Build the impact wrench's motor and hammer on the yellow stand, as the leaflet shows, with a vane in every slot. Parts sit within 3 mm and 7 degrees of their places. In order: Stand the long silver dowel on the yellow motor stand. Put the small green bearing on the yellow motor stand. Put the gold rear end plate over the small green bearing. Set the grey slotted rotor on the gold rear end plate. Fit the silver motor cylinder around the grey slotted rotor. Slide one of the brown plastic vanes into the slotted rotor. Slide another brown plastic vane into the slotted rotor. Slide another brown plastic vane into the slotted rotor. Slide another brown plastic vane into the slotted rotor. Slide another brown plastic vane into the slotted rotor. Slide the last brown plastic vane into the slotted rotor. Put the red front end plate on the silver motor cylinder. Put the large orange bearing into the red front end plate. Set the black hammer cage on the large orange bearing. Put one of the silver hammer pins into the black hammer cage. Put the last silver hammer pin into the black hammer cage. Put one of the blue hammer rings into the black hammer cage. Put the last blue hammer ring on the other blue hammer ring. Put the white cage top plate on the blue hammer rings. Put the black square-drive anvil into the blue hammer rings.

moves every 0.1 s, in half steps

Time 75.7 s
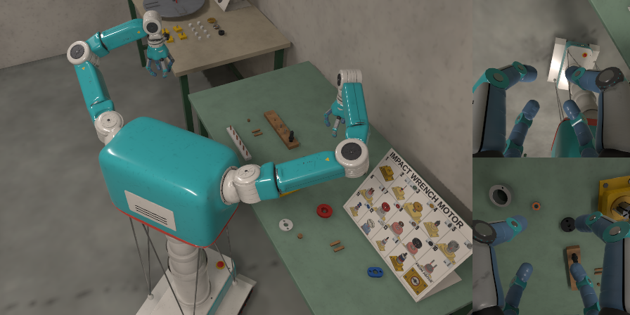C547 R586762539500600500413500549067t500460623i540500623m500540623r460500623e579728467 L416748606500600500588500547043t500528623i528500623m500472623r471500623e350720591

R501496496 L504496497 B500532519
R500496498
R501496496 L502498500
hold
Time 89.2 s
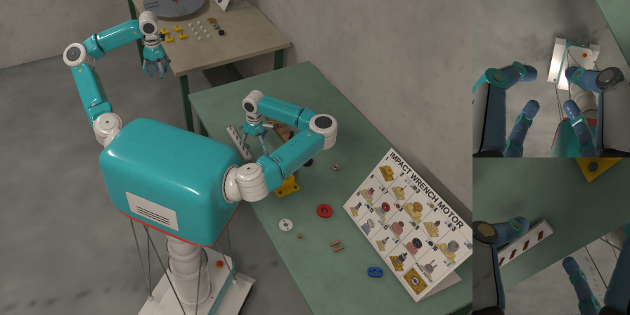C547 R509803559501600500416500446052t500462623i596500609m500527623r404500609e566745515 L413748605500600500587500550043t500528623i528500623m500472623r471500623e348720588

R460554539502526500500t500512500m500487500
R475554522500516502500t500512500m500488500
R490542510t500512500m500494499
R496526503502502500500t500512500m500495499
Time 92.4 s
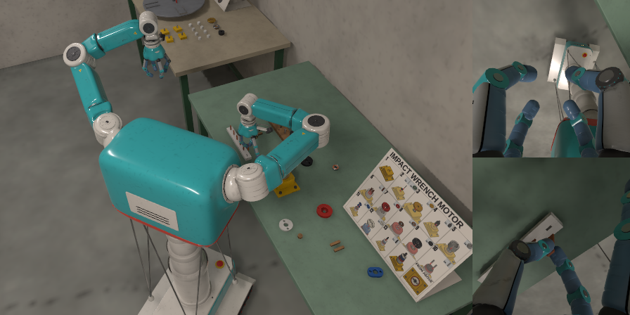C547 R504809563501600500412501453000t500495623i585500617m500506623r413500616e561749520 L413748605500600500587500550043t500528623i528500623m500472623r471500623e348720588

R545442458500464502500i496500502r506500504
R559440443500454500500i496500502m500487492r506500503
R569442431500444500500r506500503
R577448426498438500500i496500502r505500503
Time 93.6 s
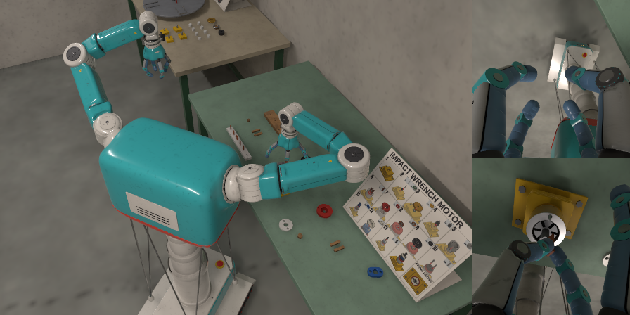C547 R540795530500600500490500401000t500495623i576500622m500506623r425500622e583738472 L413748605500600500587500550043t500528623i528500623m500472623r471500623e348720588

R501536496
R500522500
R500508500
R500500498
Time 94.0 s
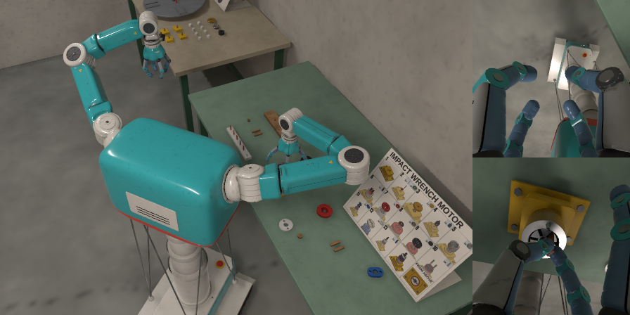C547 R541800530500600500490500401000t500495623i576500622m500506623r425500622e583740472 L413748605500600500587500550043t500528623i528500623m500472623r471500623e348720588

hold
hold
R500496500500498500500
hold
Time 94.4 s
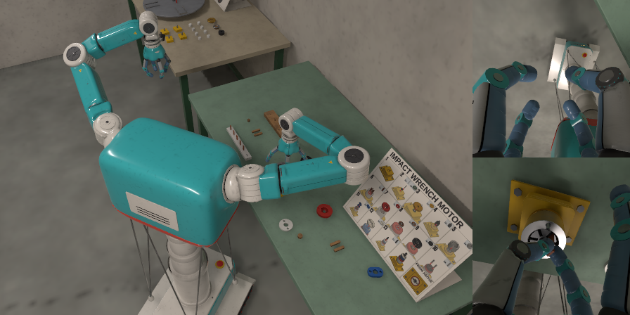C547 R541800531500600500490500400000t500495623i576500622m500506623r425500622e583740472 L413748605500600500587500550043t500528623i528500623m500472623r471500623e348720588

hold
hold
R498496500
R500496500502498500500
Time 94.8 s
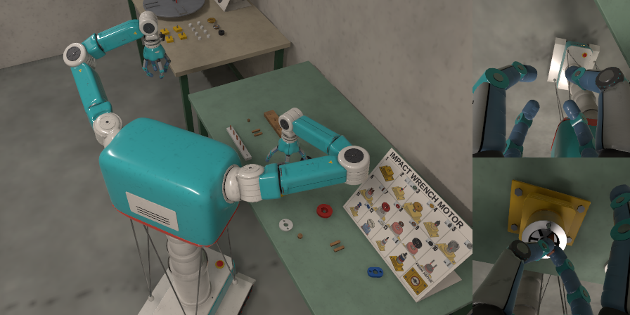C547 R541800531500600500491500400000t500495623i576500622m500506623r425500622e583740472 L413748605500600500587500550043t500528623i528500623m500472623r471500623e348720588

R500498500
R500500498
R500502498
R500502498
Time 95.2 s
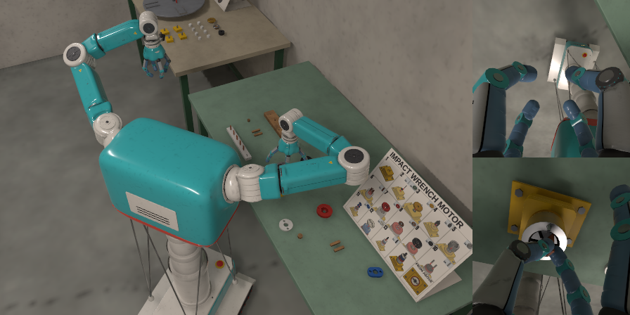C547 R541801531500600501491501400000t500495623i576500622m500506623r425500622e583741472 L413748605500600500587500550043t500528623i528500623m500472623r471500623e348720588

R499500496
R499500496
R500502498
R498504500
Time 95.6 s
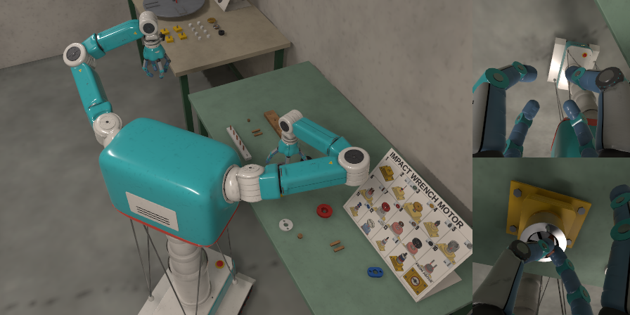C547 R541802530500600501491501400000t500495623i576500622m500506623r425500622e583741471 L413748605500600500587500550043t500528623i528500623m500472623r471500623e348720588

R498502500
hold
hold
R500506498
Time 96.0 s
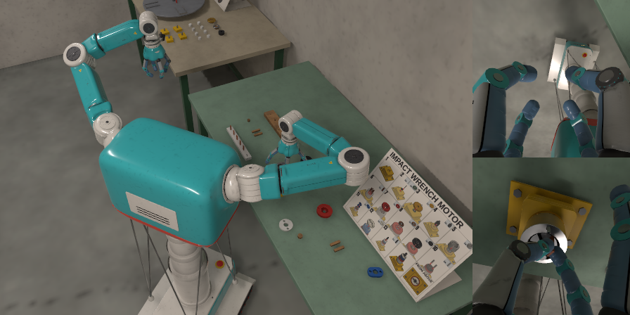C547 R541802531500600501491501400000t500495623i576500622m500506623r425500622e583741472 L413748605500600500587500550043t500528623i528500623m500472623r471500623e348720588

R498514498
R498514500
R498510500
hold
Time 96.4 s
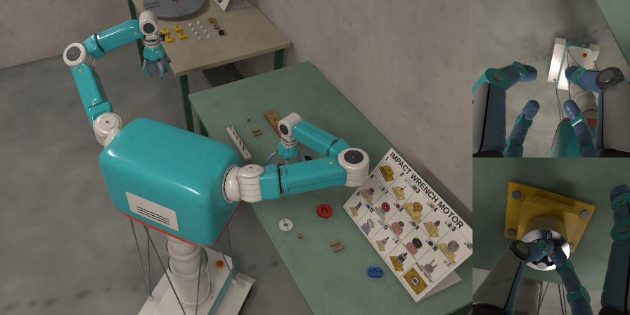C547 R540806531500600501491501400000t500495623i576500622m500506623r425500622e584743472 L413748605500600500587500550043t500528623i528500623m500472623r471500623e348720588

R500498498
hold
hold
Rt500505497m500494496
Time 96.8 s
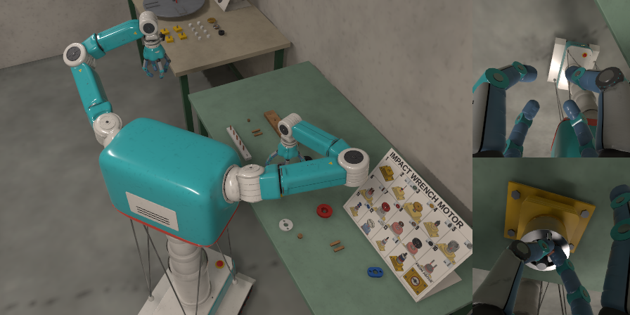C547 R540806531500600501491501400000t500495623i576500622m500506623r425500622e584743472 L413748605500600500587500550043t500528623i528500623m500472623r471500623e348720588

Rt500501500m500499500
Rt500498500m500501500
Rt500497500m500502500
Rt500496499m500503499
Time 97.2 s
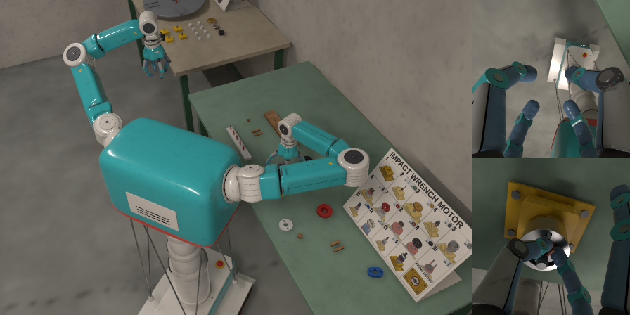C547 R540806531500600501491501400002t500492623i576500622m500508623r425500622e584743472 L413748605500600500587500550043t500528623i528500623m500472623r471500623e348720588

Rt500495500i506500497m500505500r494500497
Rt500495500i512500493m500504500r487500493
Rt500496500i514500491r487500493
Rt500497500i513500491r486500491
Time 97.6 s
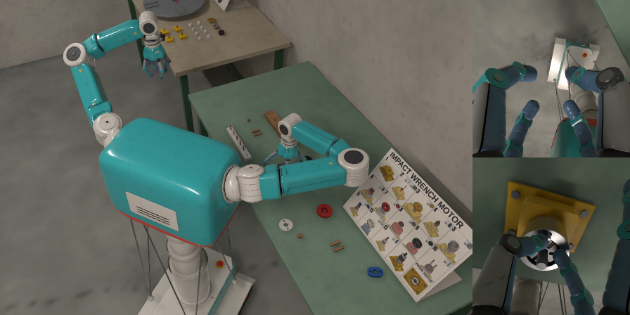C547 R540806531500600501491501400011t500487623i587500615m500512623r413500616e584743472 L413748605500600500587500550043t500528623i528500623m500472623r471500623e348720588

Ri510500493r490500493
R500490498r493500494
R500478498t500501500i504500497r496500497
R498464500
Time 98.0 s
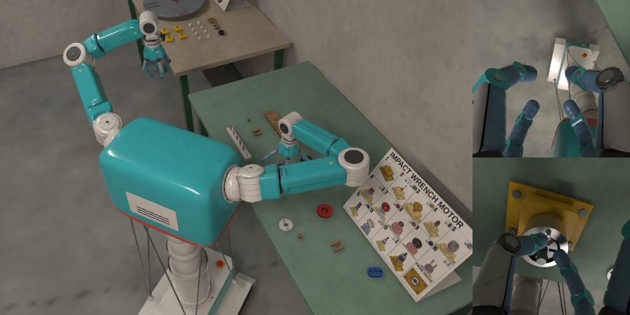C547 R540803531500600501491501400012t500487623i596500609m500512623r404500609e583742472 L413748605500600500587500550043t500528623i528500623m500472623r471500623e348720588

R494448503500502500500
R486446513500510500500
R472458527500520500500
R460478539500528500500
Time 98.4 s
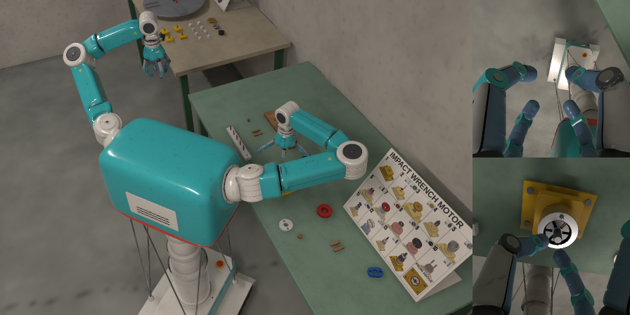C547 R537795534500600501484501401011t500487623i596500609m500512623r404500609e582739476 L413748605500600500587500550043t500528623i528500623m500472623r471500623e348720588

R451496547500534500500e485502576
R443508559500542500500
R431512571500552500500
R424518578500556500500
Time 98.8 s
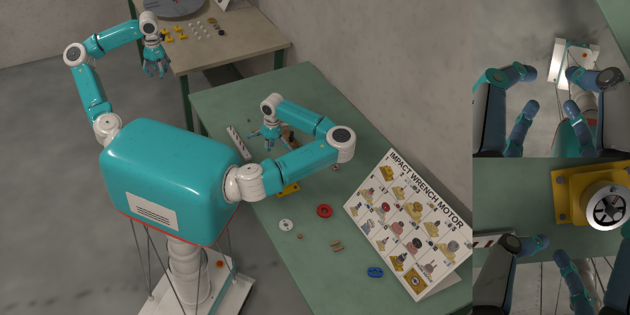C547 R523797548500600500449501414011t500487623i596500609m500512623r404500609e577741496 L413748605500600500587500550043t500528623i528500623m500472623r471500623e348720588

R420522579500558500500
R424526576500556500500
R427530571502554502500
R436532564502548502500
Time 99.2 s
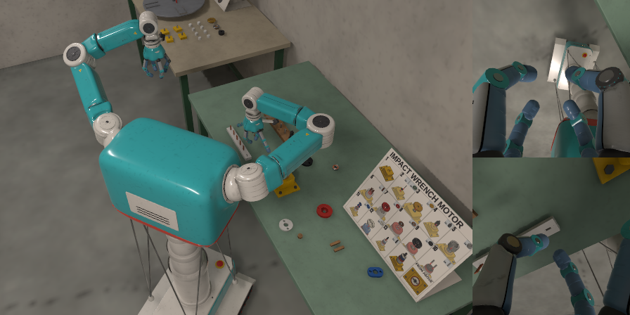C547 R506803565500600500419500441011t500487623i596500609m500512623r404500609e564746517 L413748605500600500587500550043t500528623i528500623m500472623r471500623e348720588

R446534554500540500500e448518554
R460538539500530500500e458518540
R474544525502520500500
R486542513502510500500
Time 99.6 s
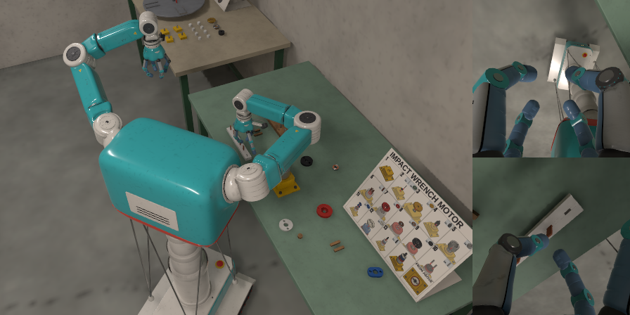C547 R499813572500600500409500458011t500487623i596500609m500512623r404500609e555751526 L413748605500600500587500550043t500528623i528500623m500472623r471500623e348720588

R495526505
R498512500
R500504498500500500500
hold
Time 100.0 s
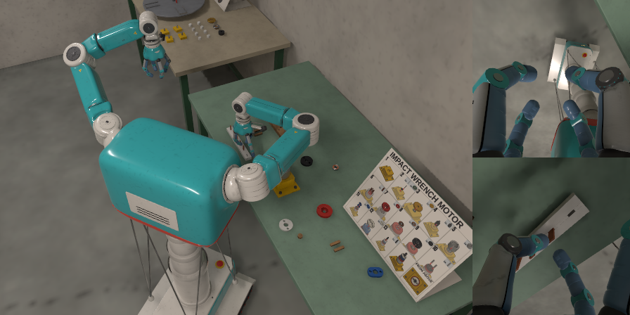C547 R498816573500600500409500459011t500487623i596500609m500512623r404500609e554754527 L413748605500600500587500550043t500528623i528500623m500472623r471500623e348720588

R500496498
hold
R500502498t500499500m500502500
R500514498
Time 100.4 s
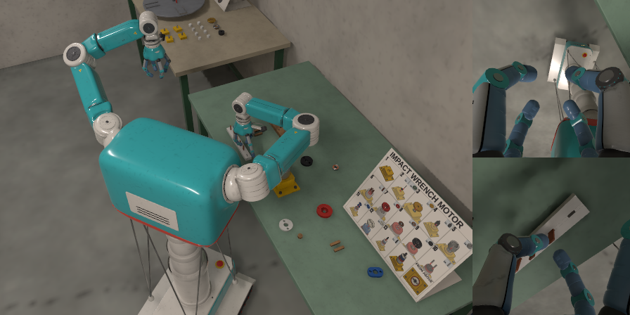C547 R499816573500600500409500459012t500487623i596500609m500512623r404500609e554754526 L413748605500600500587500550043t500528623i528500623m500472623r471500623e348720588

R500522498
R500522498
R498514498
hold
